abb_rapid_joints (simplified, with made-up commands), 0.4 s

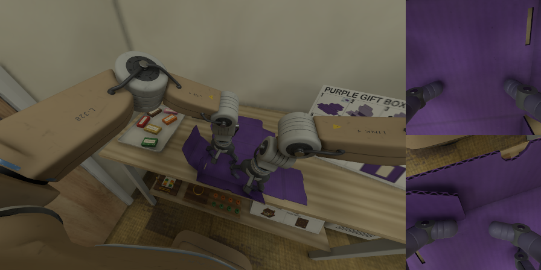R joints 99 5 -110 96 -60 -1 109, 379 -34 19, 9 19 -98, 29 93 20, 30, tips 0 -23 129, 0 23 130. L joints 102 -4 -120 75 -59 8 75, 460 64 15, 17 -2 -98, 11 99 0, 65, tips 0 41 142, 0 -41 142. Torso joints 426. Base. Head 19 45. Camera 102 26 518, 67 23 -71, 33 -94 0
T_ROB_R: MoveAbsJ [99.3,4.7,-109.8,96.0,-59.6,-0.6,108.9], v10, fine, tool0;
T_ROB_R: g_MoveTo 29.6;
T_ROB_R: Set_thumb [0.0,-23.4,129.2];
T_ROB_R: Set_index [0.0,22.7,130.4];
T_ROB_L: MoveAbsJ [102.4,-4.2,-120.1,75.1,-59.3,7.5,75.0], v10, fine, tool0;
T_ROB_L: g_MoveTo 65.4;
T_ROB_L: Set_thumb [0.0,41.1,141.9];
T_ROB_L: Set_index [0.0,-41.0,142.4];
Set_torso [425.9];
Set_base [0.0,0.0,0.0];
Set_head [19.4,45.0];

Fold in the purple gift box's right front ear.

T_ROB_R: MoveAbsJ [103.0,10.1,-108.7,91.2,-61.3,6.7,103.1], v150, fine, tool0;
T_ROB_R: g_MoveTo 41.5;
T_ROB_R: Set_thumb [0.0,-30.5,130.8];
T_ROB_R: Set_index [0.0,28.2,130.4];
T_ROB_L: MoveAbsJ [101.3,-4.6,-120.9,74.1,-58.7,7.1,74.7], v20, fine, tool0;
T_ROB_L: g_MoveTo 72.1;
T_ROB_L: Set_thumb [0.0,42.1,143.9];
T_ROB_L: Set_index [0.0,-46.7,145.1];
Set_torso [423.4];
Set_base [-0.1,0.1,0.0];
Set_head [19.2,45.0];
